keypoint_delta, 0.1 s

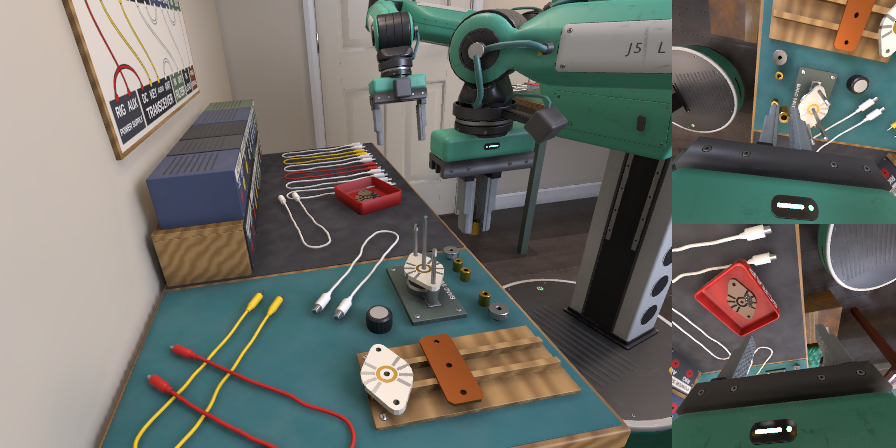R 124 221 819, 5 96 -26, 99 -1 15, 80. L 164 240 452, 1 100 -1, -99 1 -15, 13. Base. Camera 359, -3 46 89, 100 7 0

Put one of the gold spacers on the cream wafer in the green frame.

R500500500 L459485481507500501494500499 B500500500
